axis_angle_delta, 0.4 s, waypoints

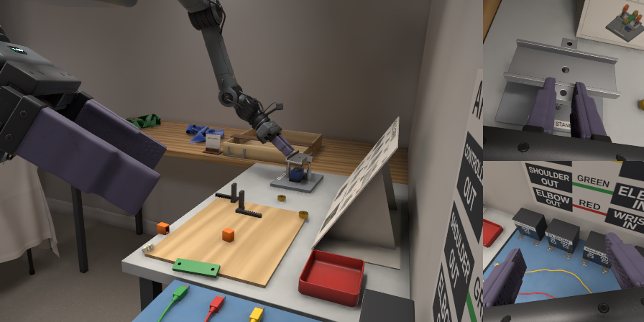R 374 -435 1178, 79 27 -55, 38 -92 9, 94. L 376 606 929, 76 -18 -63, -19 -98 5, 21. Base. Camera 506 -677 1263, -22 94 -28, 97 23 3

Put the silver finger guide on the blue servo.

right position: 0.0 0.0 0.0
left position: 0.1 0.0 -0.8; rotation: -0.30 -0.95 0.03 0.2; gripper: 0.0
base: 0.0 0.0 0.0
